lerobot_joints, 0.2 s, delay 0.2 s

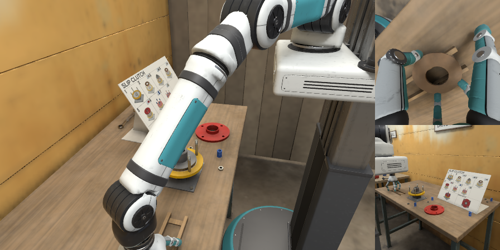R joints -62 81 51 0 47 61, 380 602 24, 0 0 -100, 100 1 0, 100, tips 0 -60 146, 103 -33 138, 33 46 146, -33 46 147, -103 -33 138. Torso joints 893. Base. Camera 191 834 591, 28 -81 -51, -95 -30 -4
{"j1.pos": -61.9, "j2.pos": 81.5, "j3.pos": 51.2, "j4.pos": 0.1, "j5.pos": 47.2, "j6.pos": 61.1, "grip.pos": 63, "thumb_x.pos": 0.0, "thumb_y.pos": -60.0, "thumb_z.pos": 146.4, "index_x.pos": 102.7, "index_y.pos": -33.3, "index_z.pos": 137.5, "middle_x.pos": 32.9, "middle_y.pos": 46.1, "middle_z.pos": 146.4, "ring_x.pos": -33.4, "ring_y.pos": 46.5, "ring_z.pos": 146.5, "little_x.pos": -102.7, "little_y.pos": -33.3, "little_z.pos": 137.7, "t1.pos": 893.0, "forward.pos": 0.0, "left.pos": 0.0, "turn_left.pos": 0.0}

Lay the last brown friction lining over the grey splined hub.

{"j1.pos": -61.8, "j2.pos": 78.0, "j3.pos": 54.6, "j4.pos": 0.2, "j5.pos": 47.2, "j6.pos": 60.7, "grip.pos": 54, "thumb_x.pos": 0.0, "thumb_y.pos": -51.6, "thumb_z.pos": 145.6, "index_x.pos": 92.0, "index_y.pos": -30.1, "index_z.pos": 143.8, "middle_x.pos": 29.9, "middle_y.pos": 40.1, "middle_z.pos": 146.3, "ring_x.pos": -28.9, "ring_y.pos": 39.3, "ring_z.pos": 145.8, "little_x.pos": -92.8, "little_y.pos": -30.4, "little_z.pos": 143.5, "t1.pos": 893.1, "forward.pos": 0.0, "left.pos": 0.0, "turn_left.pos": 0.0}
